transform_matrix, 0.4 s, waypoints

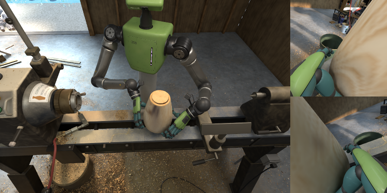R 400 166 54, -1 81 -58, 100 -3 -6, 96, tips 14 -37 106, 21 130 107, 4 131 108, -13 131 104, -30 123 86. L 399 266 59, -10 -75 -66, -99 2 12, 96, tips 15 36 106, 21 -130 107, 4 -131 108, -13 -131 104, -30 -123 86. Camera 870 318 812, -61 -24 -76, -37 93 1
right matrix: 0.066 0.998 -0.007 0.400 0.582 -0.033 0.813 0.166 0.811 -0.058 -0.582 0.054; gripper: 0.096; thumb: 0.014 -0.037 0.106; index: 0.021 0.130 0.107; middle: 0.004 0.131 0.108; ring: -0.013 0.131 0.104; little: -0.030 0.123 0.086
left matrix: 0.075 -0.993 -0.095 0.399 -0.666 0.021 -0.746 0.266 0.742 0.119 -0.659 0.059; gripper: 0.096; thumb: 0.015 0.036 0.106; index: 0.021 -0.130 0.107; middle: 0.004 -0.131 0.108; ring: -0.013 -0.131 0.104; little: -0.030 -0.123 0.086

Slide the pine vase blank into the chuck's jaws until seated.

right matrix: 0.066 0.998 -0.005 0.401 0.581 -0.035 0.813 0.170 0.811 -0.057 -0.582 0.055; thumb: 0.016 -0.036 0.106; index: 0.021 0.129 0.107; middle: 0.004 0.130 0.108; ring: -0.013 0.130 0.105; little: -0.031 0.124 0.084
left matrix: 0.080 -0.993 -0.089 0.400 -0.666 0.014 -0.746 0.263 0.742 0.119 -0.660 0.058; thumb: 0.015 0.036 0.107; little: -0.031 -0.124 0.084
